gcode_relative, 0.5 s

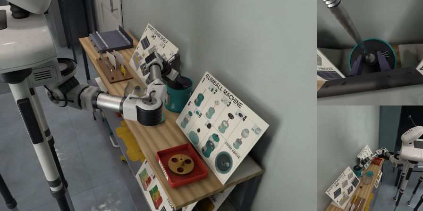R 810 93 157, 69 12 -71, 17 -98 0, 40. Camera 197 -964 909, 34 72 -60, 91 -42 0

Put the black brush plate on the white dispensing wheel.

G91 G1 X0.3 Y0.1 Z-7.5 A0.1 B0.1 C0.0 S62.1
